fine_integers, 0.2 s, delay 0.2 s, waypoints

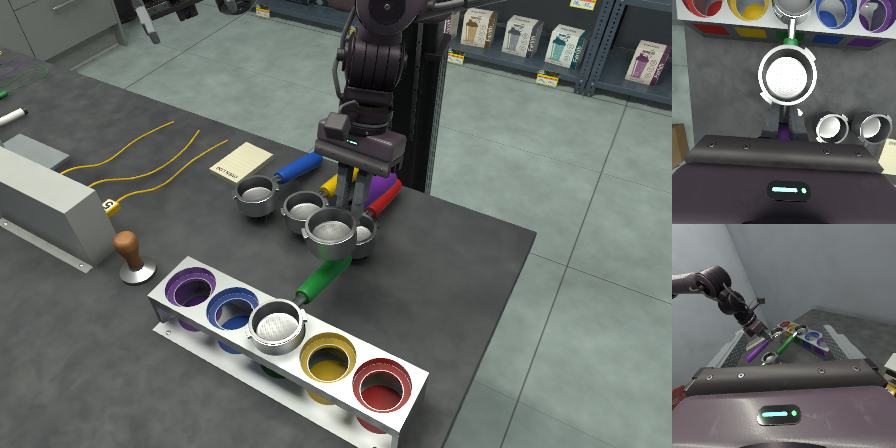R 412 -211 1168, 70 70 -11, 68 -71 -18, 110. L 533 72 980, 31 -6 -95, -19 -98 0, 13. Camera 1040 257 1494, -65 -27 -71, -35 94 -3
41207,-21103,116769,-18836,-5796,-15546,11000,53316,7201,98039,30603,-2955,4924,1328

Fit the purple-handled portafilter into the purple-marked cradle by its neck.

41193,-21098,116795,-18824,-5817,-15557,11000,58192,-1328,98251,30434,-2843,5213,19
